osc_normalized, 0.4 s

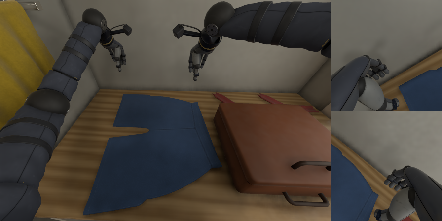R 636 -61 1054, 0 0 -100, 99 13 0, 59, tips 15 9 125, 21 82 125, 4 82 126, -12 82 122, -27 84 109. L 728 293 1034, 0 -1 -100, -100 -10 0, 59, tips 15 -9 125, 21 -83 125, 4 -83 125, -12 -83 121, -27 -84 109. Base. Head 6 43. Camera 133 8 1298, 73 7 -68, 10 -100 0

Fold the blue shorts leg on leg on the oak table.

[0.206, -0.092, -0.442, -0.001, 0.005, 0.012, 0.09, 0.000, 0.068, -0.006, 0.000, -0.040, -0.006, 0.000, -0.023, -0.006, 0.000, 0.000, 0.000, 0.000, 0.000, 0.000, 0.109, 0.074, -0.429, -0.004, 0.002, 0.012, -0.03, 0.000, -0.019, 0.000, 0.000, 0.007, 0.000, 0.000, 0.003, 0.000, 0.000, 0.006, 0.000, 0.000, 0.000, 0.000, 0.000, 0.000, 0.000, 0.000, 0.000]
